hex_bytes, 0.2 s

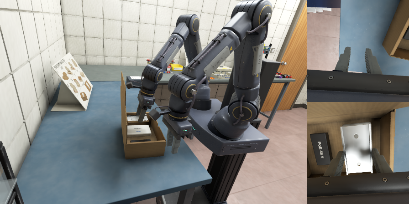R -25 416 714, -20 98 -5, -23 0 97, 55. L 105 381 467, 1 100 1, -37 0 93, 29. Base. Camera 516, 4 42 91, 99 -10 0

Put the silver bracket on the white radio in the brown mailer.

7A18059548008008008D0804800802800800800BC3800800800
